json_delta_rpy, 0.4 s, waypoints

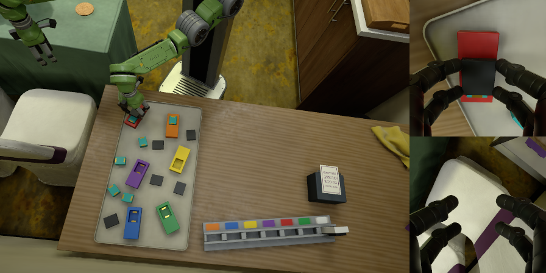R 625 -345 196, 0 0 -100, 56 83 0, 42, tips 18 -29 147, 18 29 147, -18 29 147, -18 -29 147. L 609 9 55, 0 -1 -100, -4 100 -1, 35, tips 19 26 146, 18 -25 146, -18 -25 146, -18 26 146. Base. Camera 947 408 981, -37 -9 -92, -45 89 10

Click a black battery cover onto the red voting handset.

{"right": {"position": {"x": 0.4, "y": -0.6, "z": -0.4}, "thumb": {"thumb_x": 0.0, "thumb_y": 0.4, "thumb_z": 0.0}, "index": {"index_x": 0.0, "index_y": 1.0, "index_z": 0.0}, "middle": {"middle_x": 0.0, "middle_y": 1.0, "middle_z": 0.0}, "ring": {"ring_x": 0.0, "ring_y": -1.0, "ring_z": 0.0}}, "left": {"position": {"x": 4.8, "y": -0.3, "z": -0.3}, "grip": 0.16, "thumb": {"thumb_x": 0.0, "thumb_y": -7.4, "thumb_z": -1.8}, "index": {"index_x": 0.0, "index_y": 10.8, "index_z": -3.2}, "middle": {"middle_x": 0.0, "middle_y": 11.0, "middle_z": -3.1}, "ring": {"ring_x": 0.0, "ring_y": -11.2, "ring_z": -2.6}}}
